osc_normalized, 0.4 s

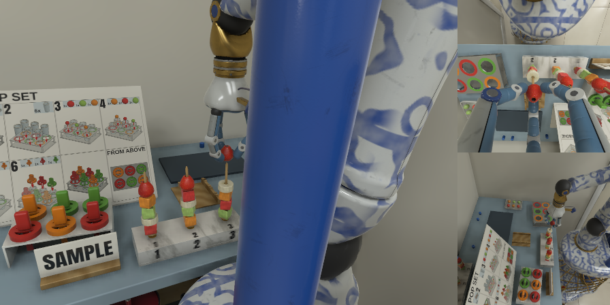R 324 2 199, 0 -1 -100, 49 87 -1, 24, tips 0 -20 146, 18 11 146, -17 10 147. Base. Camera -178 248 438, 82 -41 -40, -43 -90 5

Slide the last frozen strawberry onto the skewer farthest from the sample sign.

[0.007, -0.005, -0.196, 0.000, 0.000, 0.000, 0.87, 0.000, 0.000, 0.000, 0.000, 0.000, 0.000, 0.000, 0.000, 0.000, 0.000, 0.000, 0.000]
